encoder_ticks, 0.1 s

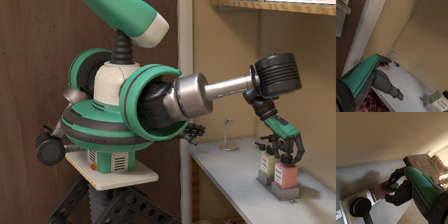R joints 120 45 -125 114 73 -95 137, 468 -246 132, 0 -1 -100, 34 -94 1, 43, tips 15 18 124, 24 76 125, 6 76 125, -10 40 65, -21 40 59. L joints -38 6 -6 139 4 -14 68, 394 127 107, 66 -69 -30, -75 -65 -14, 96, tips 15 12 123, 21 -106 124, 4 -106 125, -13 -107 122, -28 -104 102. Torso joints 267. Base. Camera -474 -1121 652, 49 83 -28, 86 -51 -3
3417,2558,628,3348,2878,971,3602,43,15,18,124,24,76,125,6,76,125,-10,40,65,-21,40,59,1621,2113,1978,3629,2097,1887,2827,96,15,12,123,21,-106,124,4,-106,125,-13,-107,122,-28,-104,102,267,0,0,2048

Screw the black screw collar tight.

3437,2670,612,3453,2726,1086,3366,43,15,18,124,24,76,125,6,76,125,-10,40,65,-21,40,59,1620,2112,1977,3629,2096,1887,2826,96,15,12,123,21,-106,124,4,-106,125,-13,-107,122,-28,-104,102,267,0,0,2048
